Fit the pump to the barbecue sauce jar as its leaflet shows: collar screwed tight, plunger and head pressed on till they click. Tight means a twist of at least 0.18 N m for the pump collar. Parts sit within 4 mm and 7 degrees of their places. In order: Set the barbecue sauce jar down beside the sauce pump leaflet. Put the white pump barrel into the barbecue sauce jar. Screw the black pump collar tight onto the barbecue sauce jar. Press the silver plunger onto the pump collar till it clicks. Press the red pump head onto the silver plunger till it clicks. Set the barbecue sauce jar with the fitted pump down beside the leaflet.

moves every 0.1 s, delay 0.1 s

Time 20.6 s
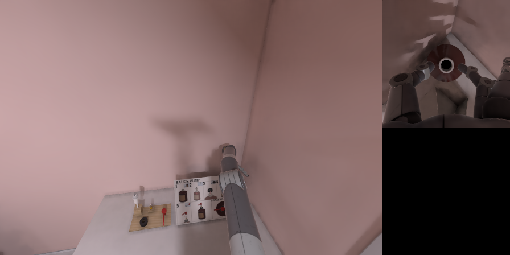C523 R584696467524593528576500435056t500459676i530625657m500539678r470625657e543609355

R500512499
R500509499
R500504500
hold
Rt500504500m500496500
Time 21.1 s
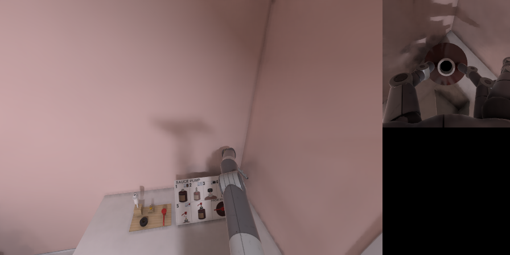C523 R584700467524593528576500434056t500459676i530625657m500539678r470625657e543611355

Rt500512500m500488500
Rt500505500m500497500
Rt500508498i500497503m500488497r500497503
Rt500502500i500501500m500497500r500501500
Rt500504500m500496500
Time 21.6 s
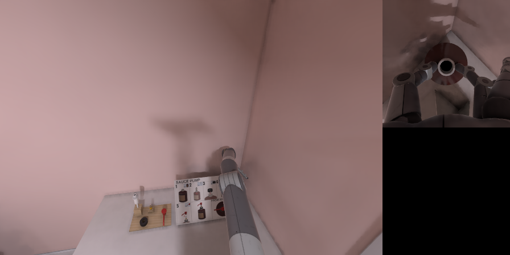C523 R584700467524593528576500434038t500468675i530624658m500529677r470624658e543611355

Ri500501499m500503501r500501499
Rt500507499i500498501m500488497r500498501
Rt500518494i500496503m500471489r500496503
Rt500527489i500494505m500456479r500493505
Rt500525490i500493505m500460482r500493505
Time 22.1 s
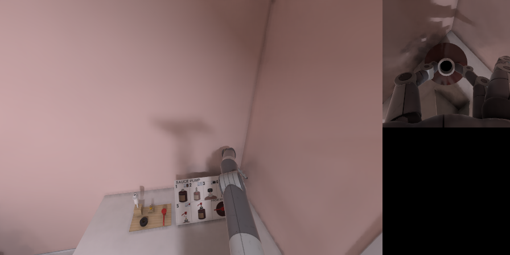C523 R584700467524593528576500434033t500470675i530616664m500527677r470616664e542611355

Ri500494504m500462484r500495504
Rt500523492i500496503m500465486r500498502
Rt500521493i500499500m500467487
Rt500520493i500502499m500469488r500499500
Rt500523492m500465485
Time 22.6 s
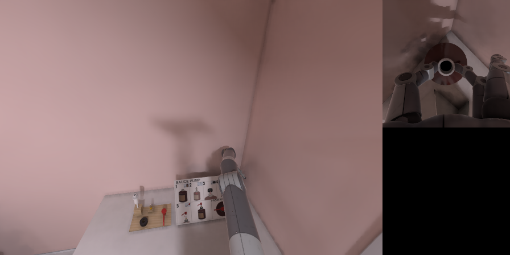C523 R584700467524593527576500434033t500470675i530608670m500527677r470609670e542611355

Rt500528489i500497502m500458480r500497502
Ri500498501m500457479r500494503
R500498500t500529488r500494504
R500495500i500499500r500496502
R500492500i500497502m500457479r500496502
R500488500501500500500i500496502r500499501
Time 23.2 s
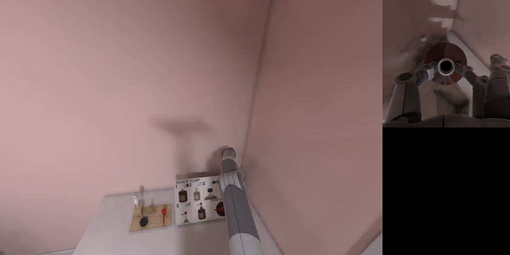C523 R584700466524593527576500434033t500471675i530606671m500527677r470602673e542611355

R500483500i500495502r500498501
R500479500i500498501
R499478500i500497502r500501499
R499477498i500495502r500500499
R499482498i500497501r500499500
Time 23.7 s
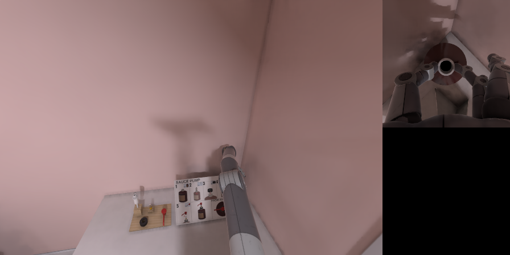C523 R584695466524593527575500434033t500471675i530601674m500527678r470601674e542607354

R499487499
Ri500497501r500495502
hold
hold
hold
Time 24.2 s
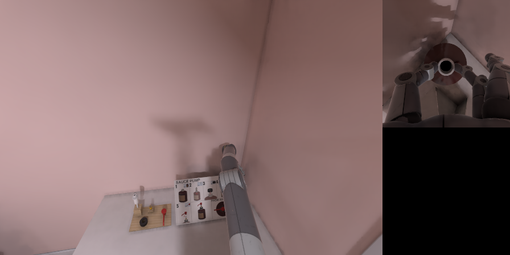C523 R584693466524593527576500434033t500471675i530595676m500527678r470596676e542607354

R499492497
R499491497
hold
hold
hold
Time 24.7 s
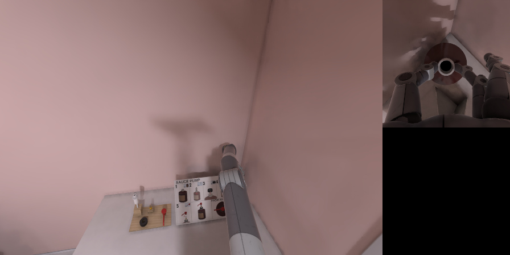C523 R584693466524593527575500434033t500471675i530594676m500527678r470595676e542606354

R505493493500504500500
R511493487500509500500
R514493483501511500500
R514492481501511499500
R511492478500511499500
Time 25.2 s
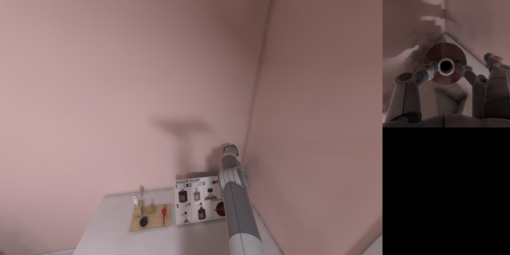C523 R589693461527593525566500425033t500471675i530594676m500527678r470595676e540602352

R509493475500511500500
R508494468500510500500
R508493462500509500500
R506493458500507500500
R505493456499505500500
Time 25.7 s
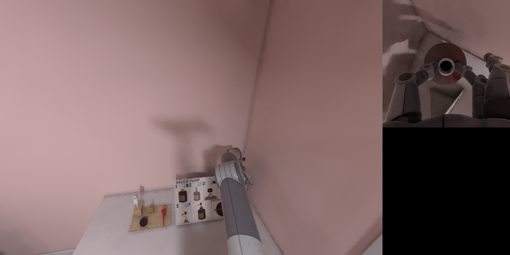C523 R594693445531593519551501414032t500471675i530594676m500527678r470595676e534588347

R504494456e494468483
R505493456e498469482
R505493455e498470481
R505494455e500472481
R505495455e501475482
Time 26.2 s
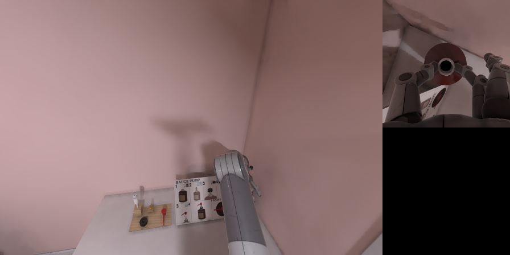C523 R598693421532593518549500413032t500471675i530594676m500527678r470595676e532572337

R504495455e502477481
R503494455e502477481
R501494455e501479481
R494495459e497482482
R485496464e492485483
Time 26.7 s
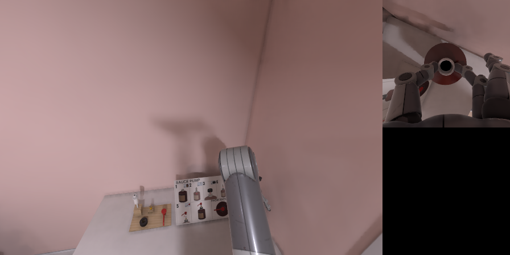C523 R600694397532593518549500413032t500471675i530594676m500527678r470595676e533560327

R476496472e486488484
R471496478e482492486
R469497482e480494488
R471497486e481496490
R478499489e486499494
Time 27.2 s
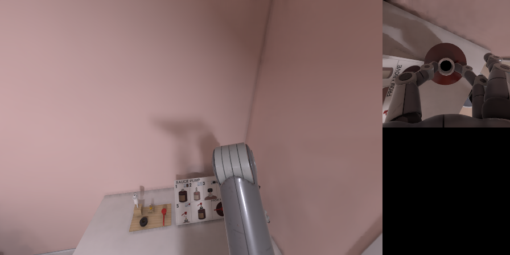C523 R586695384532593518549500413032t500471675i530594676m500527678r470595676e524555320

R487501493e492502499
R494503496e497504502
R497504498e500506504
R498503498e501505504
R499500499e501503502
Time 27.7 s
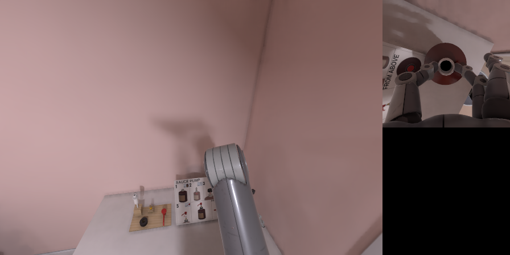C523 R581699381532593517548500412032t500471675i530594676m500527678r470595676e521557322

Re501501501
R498497497
hold
hold
R499499497
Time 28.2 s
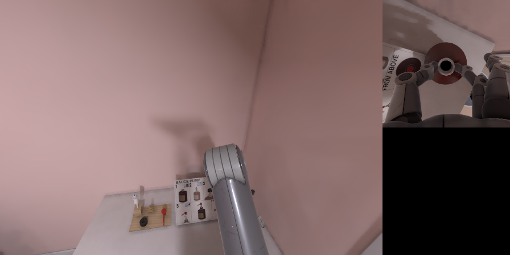C523 R581700382532593518548500413032t500471675i530594676m500527678r470595676e521557322

R499505497500500500500t500522492m500466485
R499505497t500508498m500488497
Rt500499500m500501501
Rt500499500m500503501
Rt500498500m500504500
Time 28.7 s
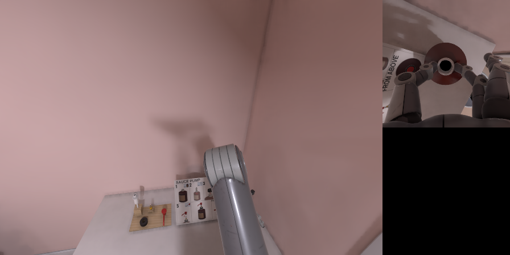C523 R581700383532593518549500413037t500468676i530594676m500528678r470595676e521558323

Rt500497500m500504500
Rt500489500i500515492m500512500r500514493
Rt500488500i500517491r500520489
Rt500490500i500520488m500508500r500522486
Rt500497500i500516489r500515489
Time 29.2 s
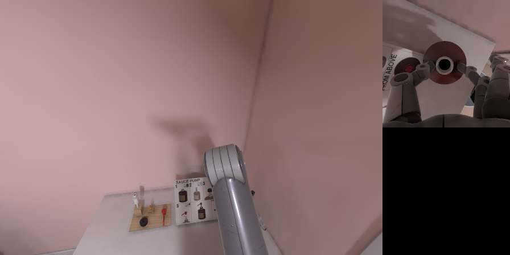C523 R581701382532593518548500413059t500457676i530610668m500539678r470612667e521558323

R499498500t500501500i500513490r500511491
R499487499i500510492r500507494
R497474499501500501500t500504500m500495500r500505496
R489466499505502504500t500505500
R479466500508504507500t500505500m500495500
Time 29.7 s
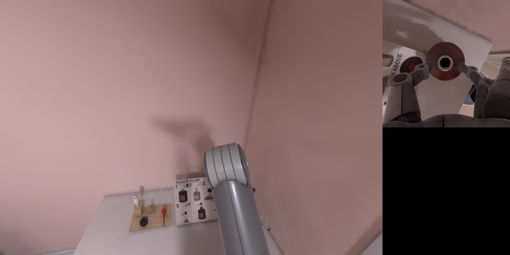C523 R579691381530593521548504412055t500459676i530624657m500537678r470624657e521551315

R467478503507505509500t500505500m500494500
R456493507505505510500t500505500m500496500
R450500509504505511500t500501500m500498499
R450500507503505511500t500507498i500497502m500489497r500497503e503495492
R450499506503505511500t500502500i500501500m500499500r500501500e503496493
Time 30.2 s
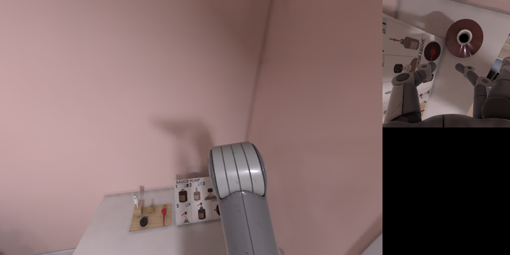C523 R555686385515595528536522409043t500464676i530624658m500531677r470624657e522545305

R450499507503505512500t500506499i500498501m500492498r500498502e500498495
R450500508502505512500t500500501i500502498m500505501r500501499e499499497
R450500508502505511500m500504501e499500499
R451499508502505511500
R451499508501505511500
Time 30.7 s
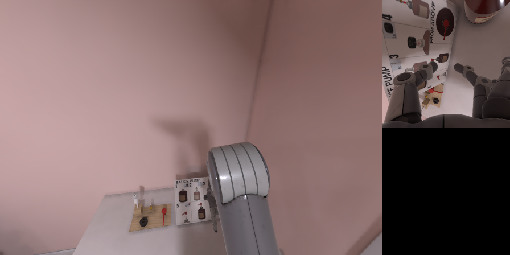C523 R526685389498595532520532407041t500467676i530624657m500531678r470623658e520545303

R450499508500505511500r500502498
R449500508500505511500
R450500507500505512500
R451500507500505512500
R451499508500505511500
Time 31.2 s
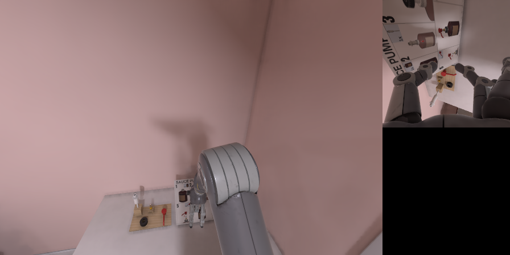C523 R498685393482593533503534406041t500467676i530624657m500531678r470623659e516547306

R450499508499505511500
R450499508499505512500
R451499508499505512500
R452500508498506512500e497509513
R450500508497506512500e497510514
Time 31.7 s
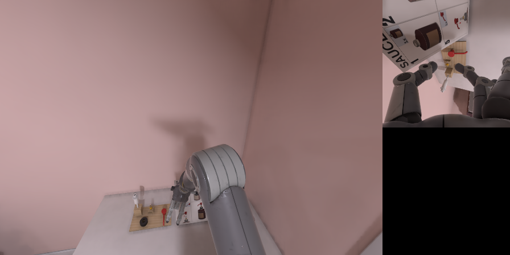C523 R469685398466588533486530406041t500467676i530624657m500531678r470623659e511551311

R450500508497506512500
R451499508497506512500
R451499508497506512500
R450500508496506513500
R450500509496506513500
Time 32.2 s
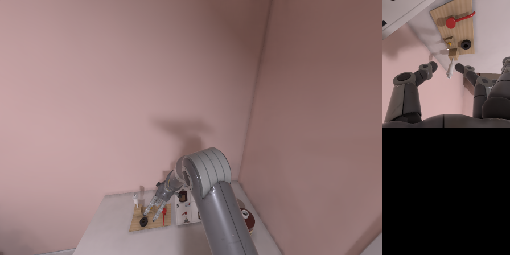C523 R441685402451581532469517407041t500467676i530624657m500531678r470623659e506558318

R451500509496507513500
R451500508496507513500
R452500508496506512500
R461500507497504510500
R471500505499501507500
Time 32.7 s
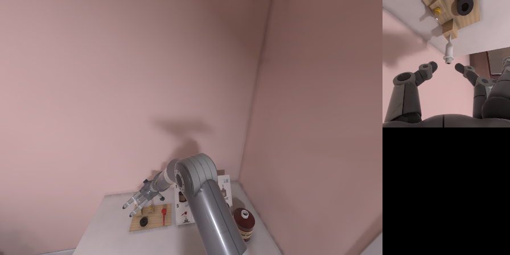C523 R415685406438572532456501410041t500467676i530624657m500531678r470623659e501568325

R486499504
hold
hold
hold
hold
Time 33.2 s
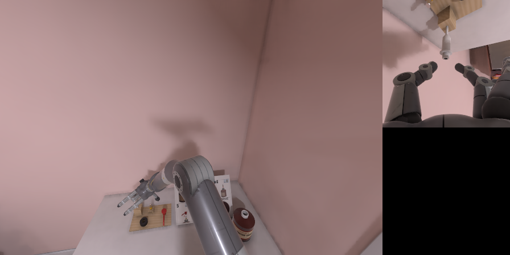C523 R411685407436570532456500410041t500467676i530624657m500531678r470623659e500570327

hold
R500501501
R500502501
R501502501
hold
R500499500
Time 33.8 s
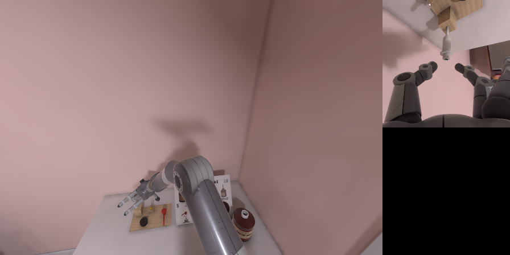C523 R411686407436570532456500410041t500467676i530624657m500531678r470623659e500571327

hold
R498501501
R494507504
R488513506500501501500
R485516507
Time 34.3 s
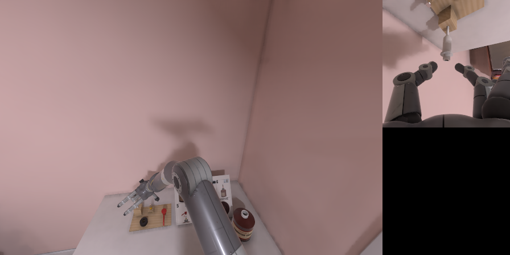C523 R408689409436570532456500410041t500467676i530624657m500531678r470623659e498574329

R486514507500500500500
R489511506
R492509504
R495506503
R498502502
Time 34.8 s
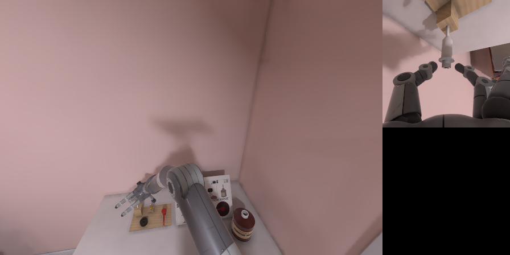C523 R402695412436570532456500410041t500467676i530624657m500531678r470623659e493581332

hold
Rt500501500m500499500r500502498
Rt500509500m500491500
Rt500512500m500488500
Rt500509500m500492500
Rt500507498i500499502m500490497r500501499
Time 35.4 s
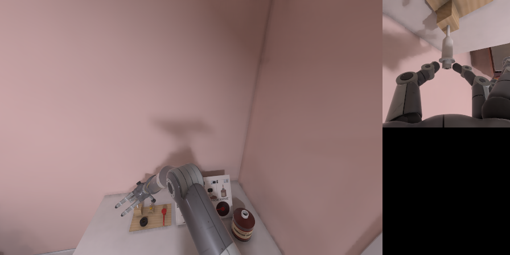C523 R402695412436570532456500410023t500475676i530624657m500522678r470622660e493582332

Rt500503500i500501500m500496500r500503497
Rt500506498i500498502m500490497r500502498
Rt500514495i500494505m500479492r500499501
Rt500519492i500493506m500472487r500495504
Rt500518493i500492506m500475488r500492506
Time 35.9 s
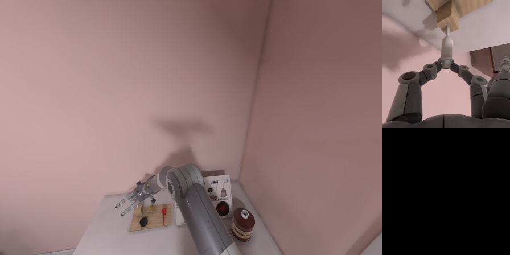C523 R402695412436570532456500410016t500478675i530620661m500518677r470619662e493582332

Rt500518493i500492506m500475489r500492506
Ri500492506r500492506
Ri500492505r500492505
Ri500492505
R500491500500498500500t500520492i500492505m500471486r500497502
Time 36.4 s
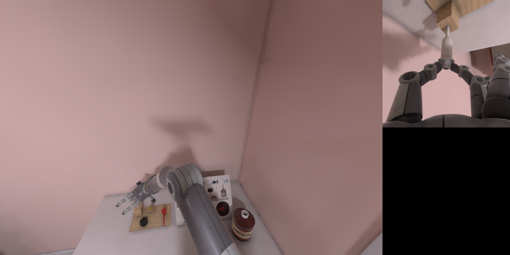C523 R402695412436570532456500410016t500479675i530608669m500518677r470606671e493582332

R500478500500495500500t500521491i500492505m500469485r500495503
R501466501500492500500i500492505r500495503
R501459500500489500500t500521491r500497501
R506458500500490500500r500498501
R514462499500493500500i500499500r500498501
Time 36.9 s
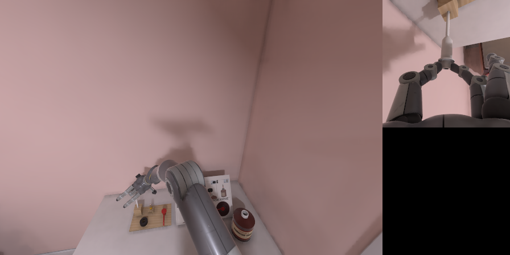C523 R403677411431569522469500405016t500479675i530599675m500518677r470602673e494574327

R527468496r500496502
R541476493499502500500
R549480492499505500500i500498501
R550482491500505500500
R549483491500505500500i500497501r500498501
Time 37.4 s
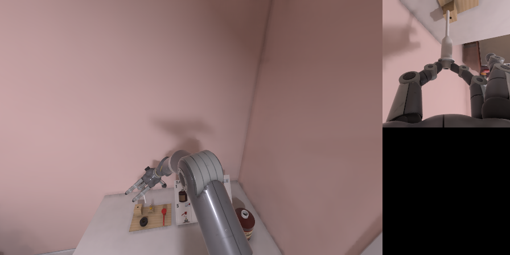C523 R425663408432569525466500406016t500479675i530597676m500518677r470598675e507558318

R550483491499506500500
R550482491499506499500
R550482491500506499500
R551484491500506500500
R551485491499506500500
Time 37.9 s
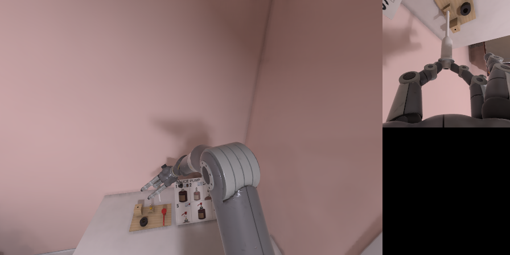C523 R453653403435569533455501411016t500479675i530595676m500518677r470597676e521546306

R551486490499506499500
R551487489499507499500
R550488489499507500500
R552489489500508500500
R552491488500508500500
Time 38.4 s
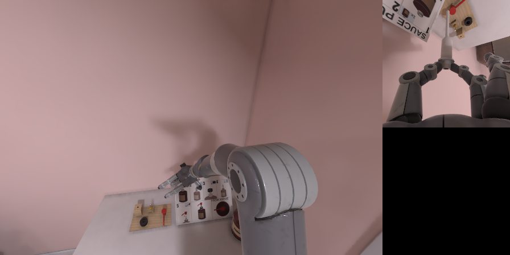C523 R481646397440569541443500418016t500479675i530595676m500518677r470597676e531538291

R552493487499508499500
R551495486499509499500
R551496486500510500500
R552497486500510500500
R552498486499510499500
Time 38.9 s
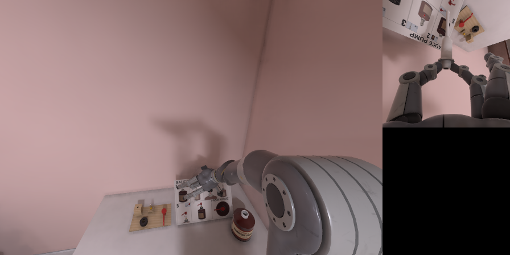C523 R510643390449569551430500429016t500479675i530595676m500518677r470597676e537534277

R551500485499510499500
R550501484500510500500
R550503484500511500500
R550504484499512499500
R550504484499511499500
